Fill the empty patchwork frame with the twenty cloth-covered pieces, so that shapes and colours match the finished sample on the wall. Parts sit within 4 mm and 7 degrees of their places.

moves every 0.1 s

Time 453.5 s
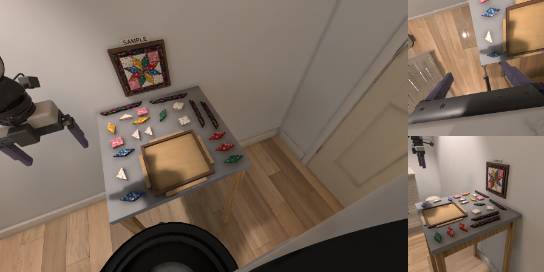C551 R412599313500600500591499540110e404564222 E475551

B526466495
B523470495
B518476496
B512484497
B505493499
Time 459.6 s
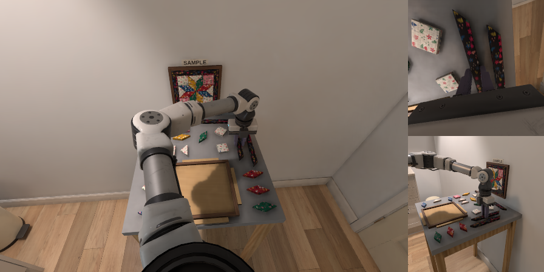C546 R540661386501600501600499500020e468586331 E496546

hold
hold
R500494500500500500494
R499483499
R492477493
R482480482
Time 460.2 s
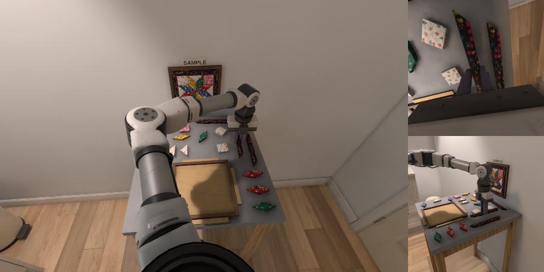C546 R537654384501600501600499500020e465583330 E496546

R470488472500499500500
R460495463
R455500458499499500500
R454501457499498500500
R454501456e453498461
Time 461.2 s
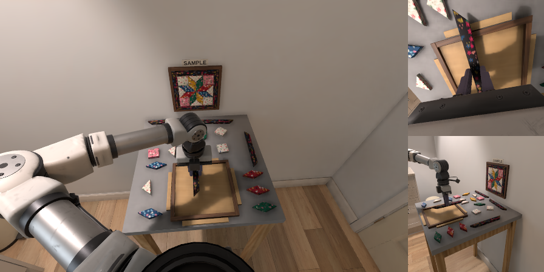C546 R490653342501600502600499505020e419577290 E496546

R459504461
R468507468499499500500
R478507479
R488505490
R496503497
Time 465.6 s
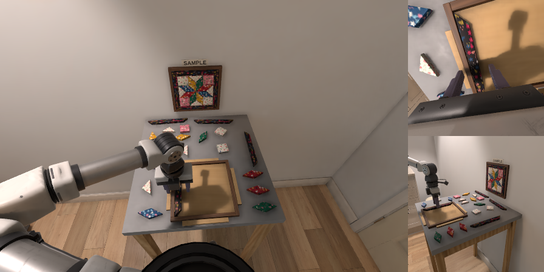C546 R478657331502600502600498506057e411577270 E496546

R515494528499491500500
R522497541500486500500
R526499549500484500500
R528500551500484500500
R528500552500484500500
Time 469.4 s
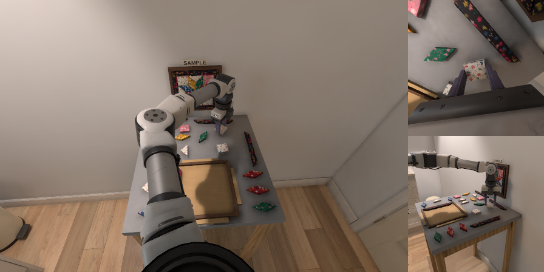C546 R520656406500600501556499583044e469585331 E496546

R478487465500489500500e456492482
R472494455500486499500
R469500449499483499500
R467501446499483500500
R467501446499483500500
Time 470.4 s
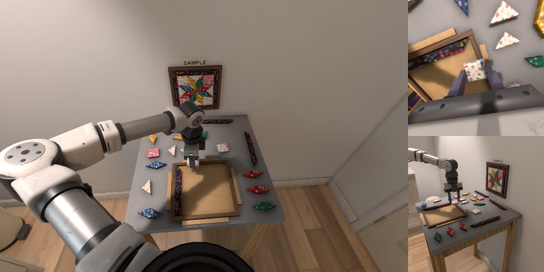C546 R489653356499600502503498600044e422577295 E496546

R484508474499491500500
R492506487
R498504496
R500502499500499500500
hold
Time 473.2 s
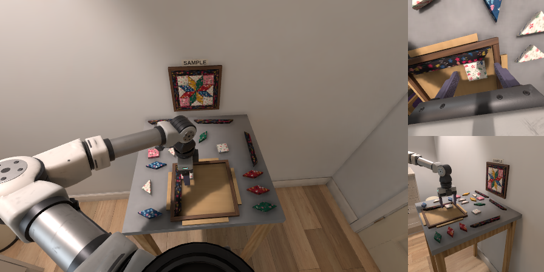C546 R484660349500600500494500600080e419579289 E496546

R500489501
R504484509
R512483522e511497519
R520488537501501500500e519503531
R526495548502501500500e527503539
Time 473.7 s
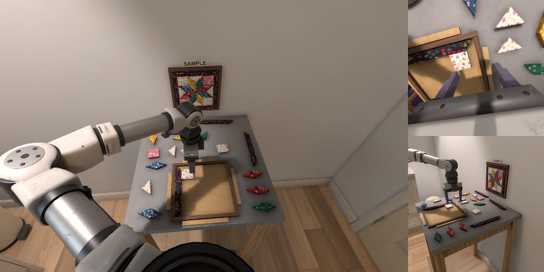C546 R491653360500600501494499600080e423578296 E496546

R529499554502502500500e534503543
R530499556502502500500e537506542
R530499556503502500500
R530500556
R530501556503502501500
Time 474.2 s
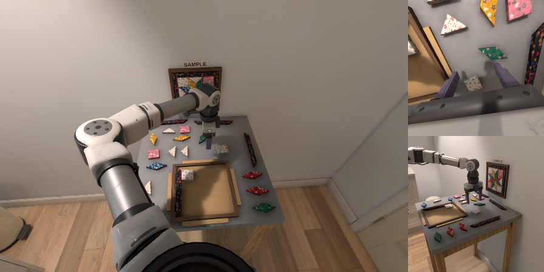C546 R507654389500600504497496600080e444582318 E496546

R530500557503502501500
R530499557503502500500
R530499557503501500500
R526500549503501500500
R519500536503501500500
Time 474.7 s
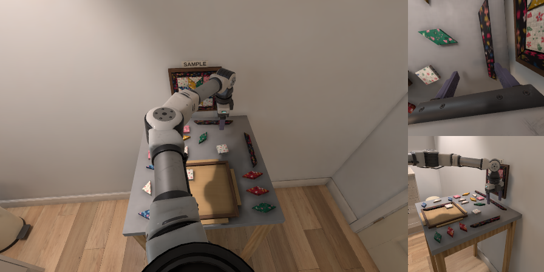C546 R522654416500600507500493600080e475586333 E496546

R510499521
R504499509
hold
hold
hold
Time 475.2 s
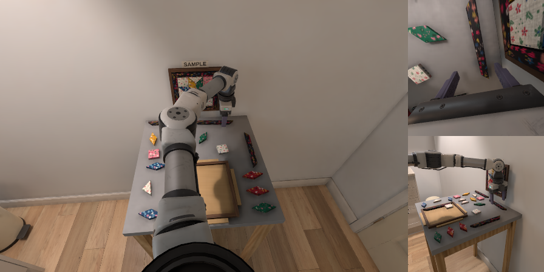C546 R524654420500600508500492600080e483586335 E496546

hold
R488515502501501501500
R479528503502501501500
R483526502
R494513501
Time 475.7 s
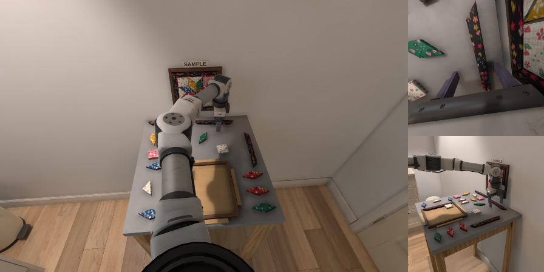C546 R518663421499599510501490599080e480590334 E496546

R500505500
R500503499
R500501495495500500500
R500498491490500500500
R501498493
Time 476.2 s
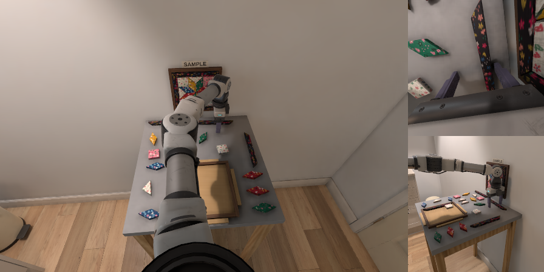C546 R518663419499600502501498600080e484591334 E496546

R500499497497500500500
hold
hold
R501500500500500500460
R500500500500500500460
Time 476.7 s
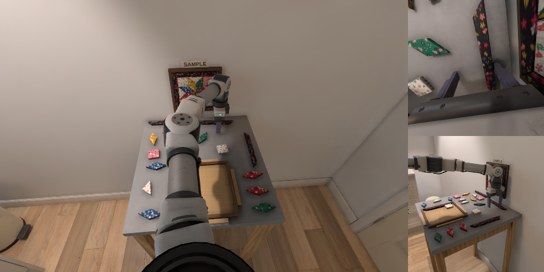C546 R518663418499600500501500600080e485591335 E496546

R500500500500500500460
hold
R500500500500500500460
R500500500500500500460
R500500500500500500467
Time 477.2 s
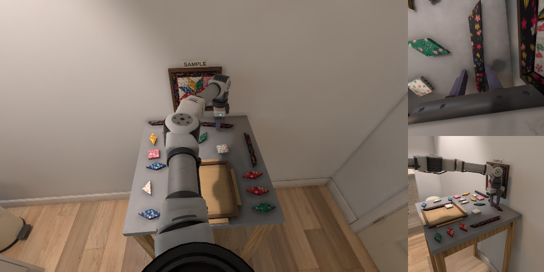C546 R518663418499600500501500600040e485591335 E496546

hold
hold
hold
R500498500
R500489500
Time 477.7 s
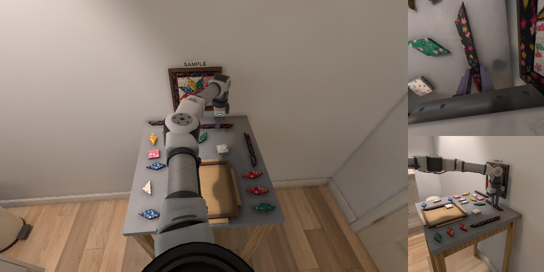C546 R518663418499600500501500600021e485591335 E496546

R499479497501500500495
R496477485
R492482471500499500500
R489490458499498500500
R487497450499498500500
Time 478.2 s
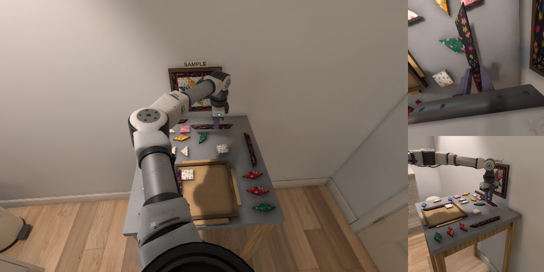C546 R515654405499600502500498600020e467585330 E496546

R486501446499498500500
R486501445498498500500
R486501445498498499500
R487501445499498499500
R487502445499498500500
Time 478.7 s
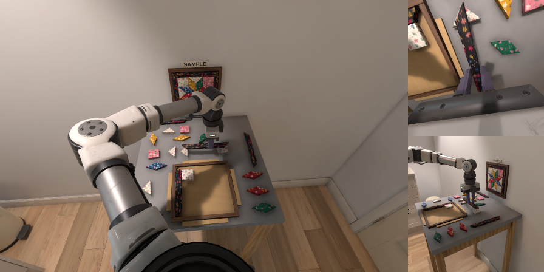C546 R507654376499600502496498600020e442581317 E496546

R487503447499498500500
R489506456
R492508467499499500500e481505483
R495508480499499500500
R498505491
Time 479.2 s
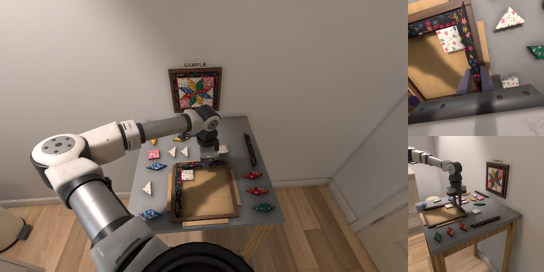C546 R502658358499600501494499600020e430582306 E496546

hold
R500501500
hold
hold
hold
R501500500499500500500
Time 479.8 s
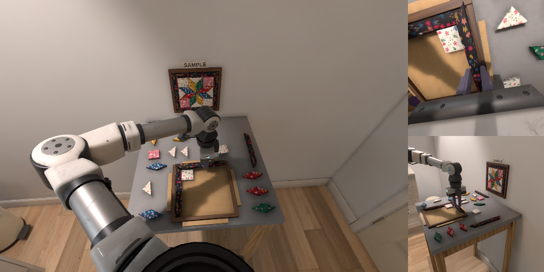C546 R502658358499600501494499600020e430582305 E496546

R502502501498501499500
R502504501
R501505500
R500506500
R500506500
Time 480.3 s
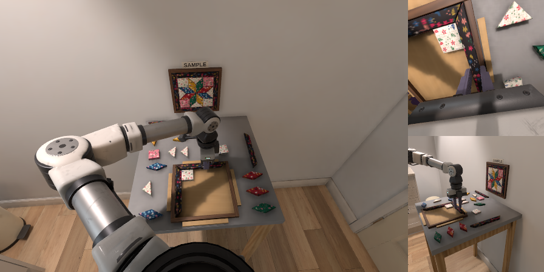C546 R503660358500600499495501600020e431584306 E496546

R500505500
R500500500
hold
hold
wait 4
R500499499
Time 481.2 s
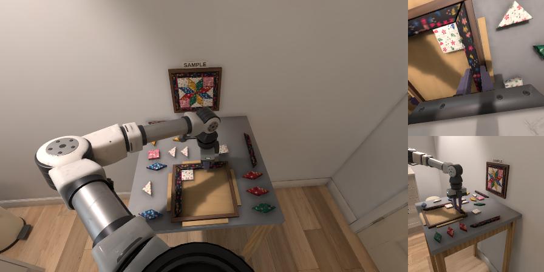C546 R503660358500600499495501600020e431584306 E496546

R500500499
R500502499
R500505500499499500500
R500505500
R500503500
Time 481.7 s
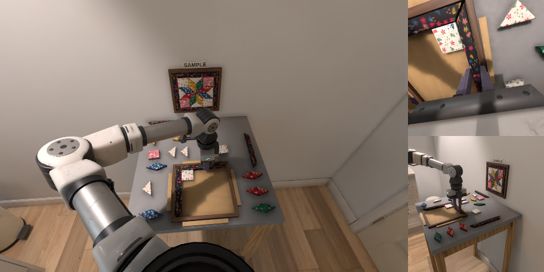C546 R503661358500600498494502600020e431585306 E496546

R500503500
hold
hold
R500494500
R500487500
R500488500
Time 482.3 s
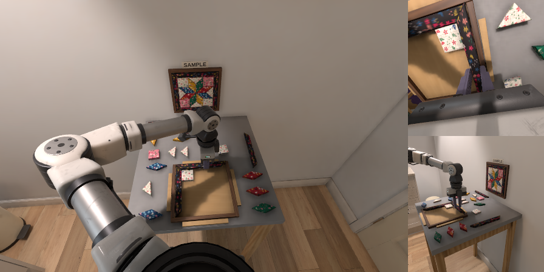C546 R503658358500600498494502600020e431583306 E496546

hold
R500499500
hold
hold
R500501501500500501500
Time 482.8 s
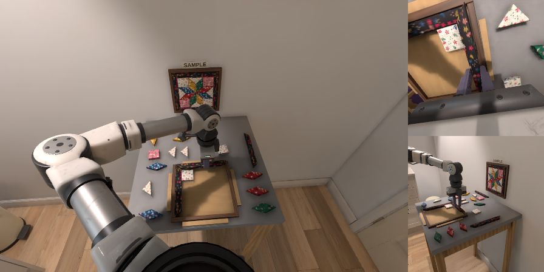C546 R503658358500600498494502600020e430582306 E496546

R501503502
R501504501499500501500
R500505500
R500505500
R500506500
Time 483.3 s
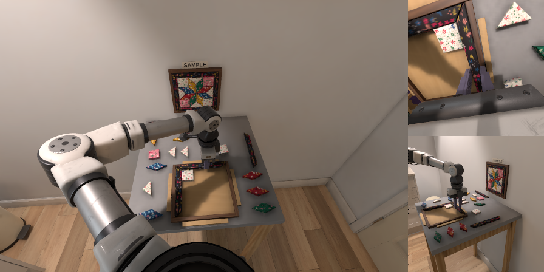C546 R503660358499600497494503600020e432583307 E496546

R500506500
R499505500
R499504500
R500503500
hold
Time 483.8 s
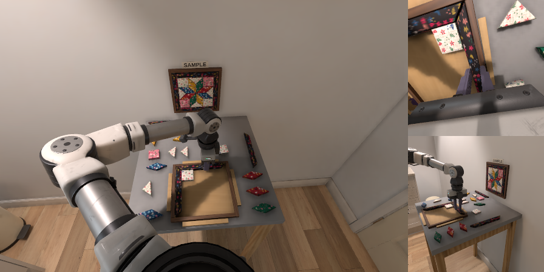C546 R503662358498600497494503600020e432584307 E496546

hold
R500500500501500499523
hold
R500500500500500500500
hold
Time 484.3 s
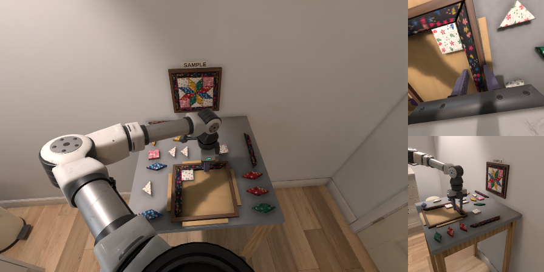C546 R503662358498600498494502600041e432584307 E496546

hold
hold
hold
R500496501
R499488501
R493487509500501500500
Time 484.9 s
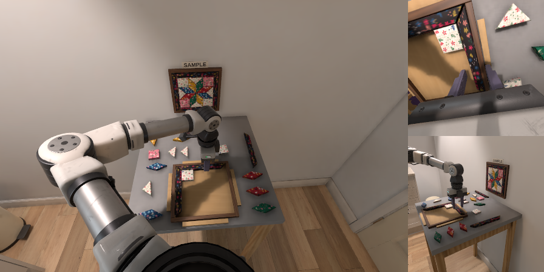C546 R502659359498600498494502600043e432583307 E496546

R483493520
R473498533500501500500
R465499543501502499500
R461500548501502499500
R460500549501502500500
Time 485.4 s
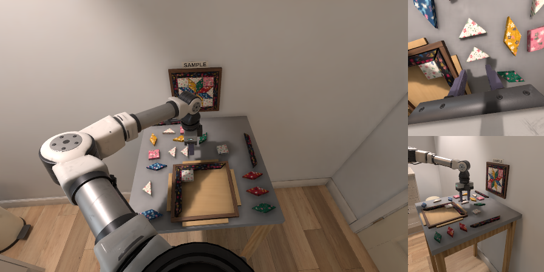C546 R486658380499600498497502600043e432583308 E496546

R460500549501502500500
R460500549501502500500
R460501549502502500500
R460502550502502500500
R466504542501502501500
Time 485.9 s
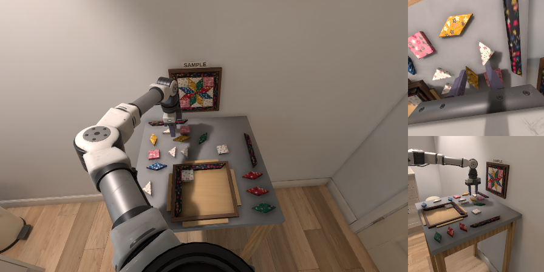C546 R465658406500600499501501600043e442586317 E496546

R477506530501502501500
R487505517
R495502507
R499500502
hold
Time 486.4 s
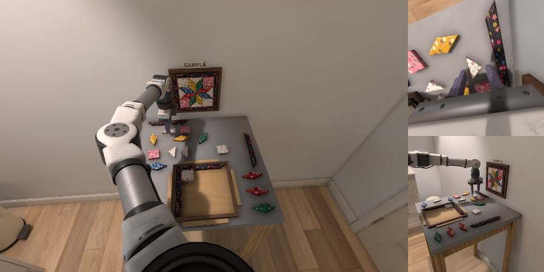C546 R460660412499600500502500600043e450588322 E496546

hold
R500506500501500500500
R500512500
R500511500
R500506501
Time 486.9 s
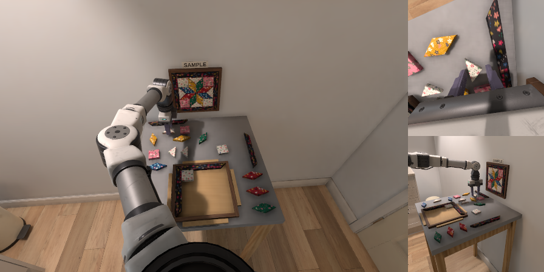C546 R460664412499600501502499600043e450590322 E496546

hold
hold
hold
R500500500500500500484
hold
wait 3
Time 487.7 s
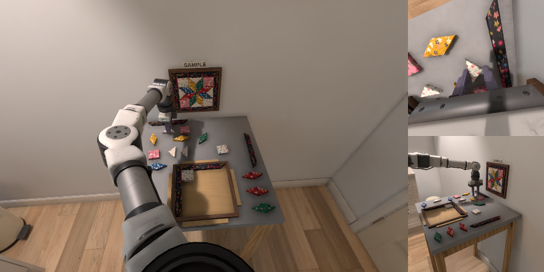C546 R460664412499600501502499600031e451590322 E496546

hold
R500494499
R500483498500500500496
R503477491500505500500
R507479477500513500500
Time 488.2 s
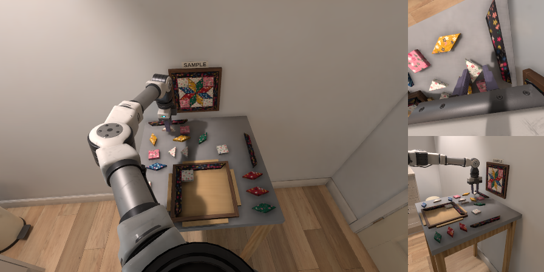C546 R461657409499600501508499600031e447587321 E496546

R512487462500521500505
R515494450500527500500
R518499443499531500500
R518500441498532500500e468496464
R518501441498532500500e472499465
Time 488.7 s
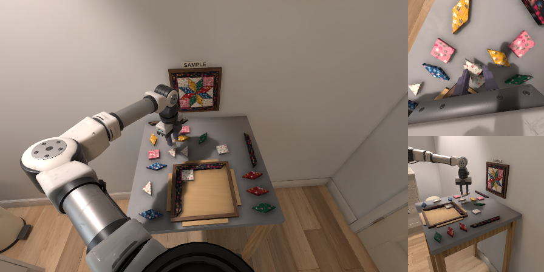C546 R469654382499600502556499583031e428582303 E496546

R519501442499532499500
R519501442499532499500
R519502441499532500500
R519502442499532500500
R519502442498533500500
